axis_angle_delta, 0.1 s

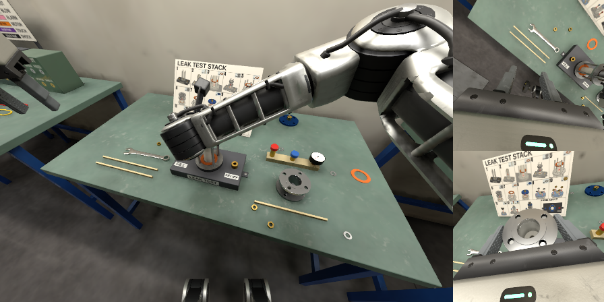R 501 64 1026, 91 -2 -41, -3 -100 -1, 100. L 405 391 1122, 27 5 -96, 19 -98 0, 49. Base. Head 0 46. Camera 121 0 1278, 70 0 -72, 0 -100 0

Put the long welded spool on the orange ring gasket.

right position: 0.0 -0.1 -2.7; rotation: -0.83 0.11 -0.55 0.3; gripper: 8.9
left position: -0.1 0.0 0.0
base: 0.0 0.0 0.0
head: 0.1 0.0
